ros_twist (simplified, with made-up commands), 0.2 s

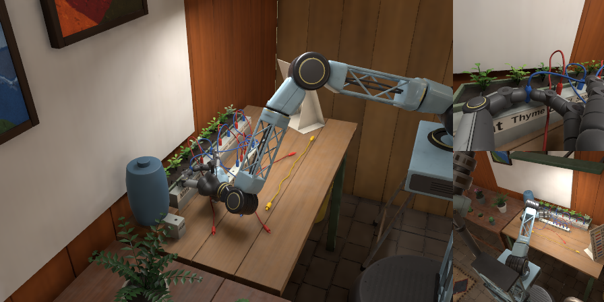R 892 303 897, 92 -39 -3, -39 -92 1, 4, tips 0 -16 158, 30 112 167, 0 12 160, -30 111 168. Base. Camera 168 1403 1750, 40 -76 -51, -90 -44 -3

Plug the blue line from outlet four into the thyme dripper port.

twist: {linear: {x: 0.003, y: 0.000, z: -0.027}, angular: {x: 0.00, y: 0.00, z: 0.00}}
gripper: {position: 0.000}
thumb: {thumb_x: 0.000, thumb_y: 0.005, thumb_z: 0.000}
index: {index_x: 0.000, index_y: -0.014, index_z: 0.009}
middle: {middle_x: 0.000, middle_y: -0.006, middle_z: -0.006}
ring: {ring_x: 0.000, ring_y: -0.007, ring_z: 0.006}
cmd_vel: {linear: {x: 0.000, y: 0.000}, angular: {z: 0.00}}
